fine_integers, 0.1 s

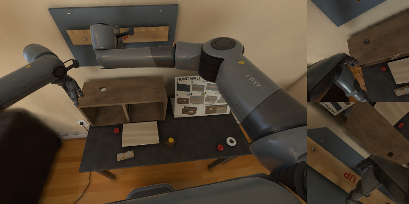R 754 55 522, 100 -5 3, 3 -1 -100, 89, tips 17 -7 124, 28 97 126, 6 100 125, -17 100 121. L 552 280 356, -45 -13 -88, -84 -27 47, 96, tips 17 13 122, 29 -106 123, 6 -107 125, -18 -107 121. Base. Head -9 52. Camera 125 -11 810, 61 -9 -78, -15 -99 0
75403,5495,52187,-11665,12183,-12739,8860,1680,-673,12376,2810,9674,12628,560,10000,12483,-1734,9984,12117,55172,28010,35583,21999,-16074,-4095,9600,1693,1266,12196,2906,-10597,12349,560,-10690,12459,-1799,-10700,12100,0,0,0,-1526,9019

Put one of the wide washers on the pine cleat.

73672,5541,52240,-11644,12210,-12768,8909,1695,-735,12360,2869,10087,12511,560,10026,12479,-1763,10051,12111,55165,28007,35600,22006,-16079,-4095,9600,1693,1266,12196,2906,-10598,12349,560,-10690,12459,-1799,-10700,12100,-1,-1,0,-1526,9019
